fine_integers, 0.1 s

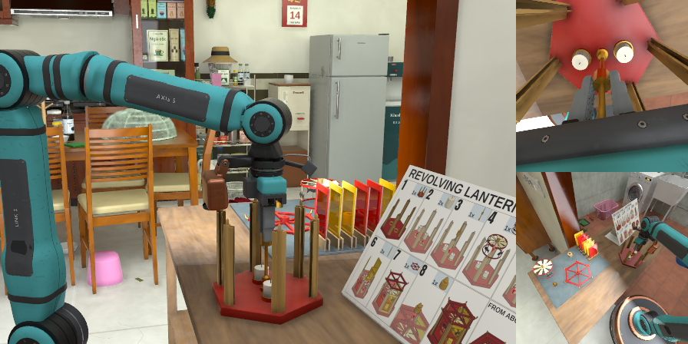R 491 -280 139, 0 0 -100, -7 -100 0, 21. Camera 124 -1265 491, 33 92 -21, 94 -33 1
49137,-27952,13922,-31349,1172,-8,2091

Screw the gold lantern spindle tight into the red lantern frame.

49131,-28017,13901,-31329,1286,-5,4193
